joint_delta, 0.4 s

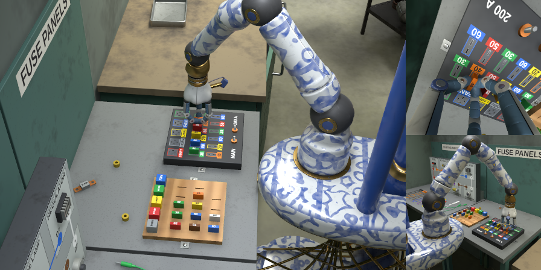R joints 9 33 -17 113 16 37 -133, 447 -165 47, -2 1 -100, -11 99 2, 2, tips 0 -12 144, 4 6 144, -5 6 143. Torso joints 517. Base. Camera 181 1155 1212, 14 -72 -68, -98 -20 1

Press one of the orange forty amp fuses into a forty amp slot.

R500499501501500502501502t500498500i501500500m499500500 B500500500
